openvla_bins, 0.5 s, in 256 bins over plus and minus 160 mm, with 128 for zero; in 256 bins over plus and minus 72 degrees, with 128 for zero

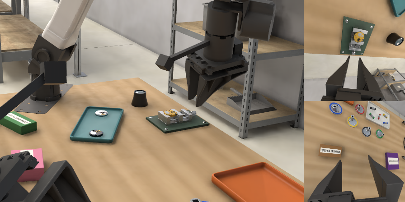R -82 115 497, 57 73 37, 69 -19 -70, 75. L 87 -6 1025, -3 82 57, -47 -51 72, 26. Camera 397, 4 -94 -35

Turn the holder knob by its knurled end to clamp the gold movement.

128 128 128 128 128 128 255 133 135 130 134 129 131 72
